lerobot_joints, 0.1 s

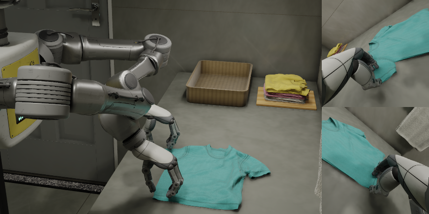R joints 99 57 -100 118 -125 63 -85, 571 -134 29, 2 0 -100, 100 0 2, 32, tips 15 26 134, 25 75 136, 7 75 135, -11 75 131. L joints 73 49 -83 142 42 -107 125, 516 110 31, 3 1 -100, -94 -33 -3, 34, tips 14 -25 134, 25 -75 135, 6 -76 136, -11 -76 132. Torso joints 543. Base. Camera 810 -1219 726, -20 90 -38, 98 22 0
{"right_j1.pos": 98.6, "right_j2.pos": 57.3, "right_j3.pos": -99.8, "right_j4.pos": 118.3, "right_j5.pos": -124.8, "right_j6.pos": 63.4, "right_j7.pos": -84.8, "right_grip.pos": 31, "right_thumb_x.pos": 14.6, "right_thumb_y.pos": 26.3, "right_thumb_z.pos": 134.0, "right_index_x.pos": 25.0, "right_index_y.pos": 74.8, "right_index_z.pos": 135.6, "right_middle_x.pos": 6.7, "right_middle_y.pos": 74.9, "right_middle_z.pos": 135.2, "right_ring_x.pos": -11.5, "right_ring_y.pos": 75.5, "right_ring_z.pos": 131.1, "left_j1.pos": 72.9, "left_j2.pos": 48.7, "left_j3.pos": -83.1, "left_j4.pos": 141.7, "left_j5.pos": 42.2, "left_j6.pos": -107.0, "left_j7.pos": 124.6, "left_grip.pos": 33, "left_thumb_x.pos": 14.4, "left_thumb_y.pos": -25.3, "left_thumb_z.pos": 133.8, "left_index_x.pos": 24.8, "left_index_y.pos": -75.3, "left_index_z.pos": 135.5, "left_middle_x.pos": 6.2, "left_middle_y.pos": -75.5, "left_middle_z.pos": 135.7, "left_ring_x.pos": -11.5, "left_ring_y.pos": -76.4, "left_ring_z.pos": 131.7, "t1.pos": 543.4, "forward.pos": 0.0, "left.pos": 0.0, "turn_left.pos": 0.0}

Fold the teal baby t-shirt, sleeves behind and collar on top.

{"right_j1.pos": 97.5, "right_j2.pos": 56.5, "right_j3.pos": -100.1, "right_j4.pos": 118.2, "right_j5.pos": -126.5, "right_j6.pos": 63.5, "right_j7.pos": -83.7, "right_grip.pos": 31, "right_thumb_x.pos": 14.4, "right_thumb_y.pos": 26.4, "right_thumb_z.pos": 133.9, "right_index_x.pos": 25.1, "right_index_y.pos": 74.7, "right_index_z.pos": 135.6, "right_middle_x.pos": 6.7, "right_middle_y.pos": 75.5, "right_middle_z.pos": 135.1, "right_ring_x.pos": -11.8, "right_ring_y.pos": 75.2, "right_ring_z.pos": 131.8, "left_j1.pos": 72.2, "left_j2.pos": 48.0, "left_j3.pos": -85.0, "left_j4.pos": 141.0, "left_j5.pos": 40.5, "left_j6.pos": -106.7, "left_j7.pos": 125.8, "left_grip.pos": 33, "left_thumb_x.pos": 14.2, "left_thumb_y.pos": -25.0, "left_thumb_z.pos": 134.2, "left_index_x.pos": 24.8, "left_index_y.pos": -75.3, "left_index_z.pos": 135.5, "left_middle_x.pos": 6.2, "left_middle_y.pos": -75.5, "left_middle_z.pos": 135.7, "left_ring_x.pos": -11.5, "left_ring_y.pos": -76.4, "left_ring_z.pos": 131.8, "t1.pos": 545.1, "forward.pos": 0.0, "left.pos": 0.2, "turn_left.pos": 0.0}
